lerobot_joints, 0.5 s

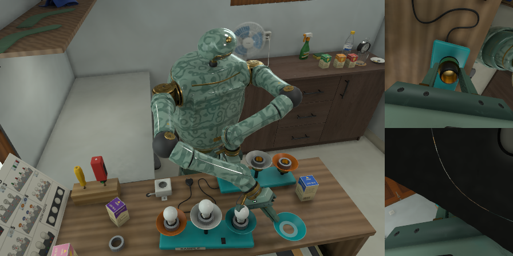R joints 101 28 -115 87 -141 36 -38, 663 -78 91, 63 35 -69, -60 -34 -72, 3. L joints 107 -5 -108 93 -108 85 -38, 387 -85 86, 0 1 -100, -94 33 1, 47. Torso joints 279. Base. Camera 1027 -581 949, -71 35 -61, 47 88 -3
{"right_j1.pos": 101.1, "right_j2.pos": 27.6, "right_j3.pos": -114.7, "right_j4.pos": 87.4, "right_j5.pos": -141.3, "right_j6.pos": 36.4, "right_j7.pos": -38.2, "right_grip.pos": 3, "left_j1.pos": 106.7, "left_j2.pos": -5.1, "left_j3.pos": -108.1, "left_j4.pos": 93.3, "left_j5.pos": -108.3, "left_j6.pos": 85.2, "left_j7.pos": -37.8, "left_grip.pos": 43, "t1.pos": 278.7, "forward.pos": 0.0, "left.pos": 0.0, "turn_left.pos": 0.0}

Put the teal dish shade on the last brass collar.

{"right_j1.pos": 100.8, "right_j2.pos": 28.6, "right_j3.pos": -114.9, "right_j4.pos": 87.2, "right_j5.pos": -140.6, "right_j6.pos": 34.3, "right_j7.pos": -39.2, "right_grip.pos": 3, "left_j1.pos": 106.4, "left_j2.pos": -5.4, "left_j3.pos": -108.1, "left_j4.pos": 92.7, "left_j5.pos": -108.3, "left_j6.pos": 85.1, "left_j7.pos": -38.0, "left_grip.pos": 53, "t1.pos": 278.6, "forward.pos": 0.0, "left.pos": 0.1, "turn_left.pos": 0.0}
